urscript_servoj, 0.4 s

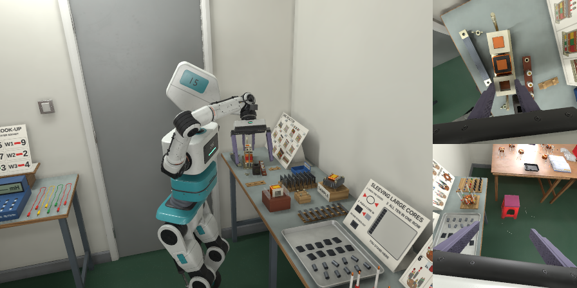R joints 153 24 -117 95 109 -113 114, 429 -257 466, 27 -58 -77, -91 -42 0, 128. L joints 73 125 -81 112 97 -82 96, 182 592 132, 0 0 -100, 95 32 0, 49. Torso joints 356. Base. Camera 728 -1478 1060, -33 86 -38, 94 33 -5
servoj([2.6692, 0.4267, -2.0433, 1.6597, 1.9056, -1.9664, 1.9970]) # right
rq_move(0) # right
servoj([1.2656, 2.1826, -1.4071, 1.9505, 1.7013, -1.4239, 1.6699]) # left
rq_move(158) # left
set_torso([0.356])
set_base([0.000, 0.000, 0.0000])

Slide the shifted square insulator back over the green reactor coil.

servoj([2.6693, 0.4275, -2.0434, 1.6601, 1.9054, -1.9663, 1.9967]) # right
servoj([1.2602, 2.1785, -1.4216, 1.8098, 1.7182, -1.4242, 1.5312]) # left
rq_move(177) # left
set_base([0.000, 0.000, -0.0002])
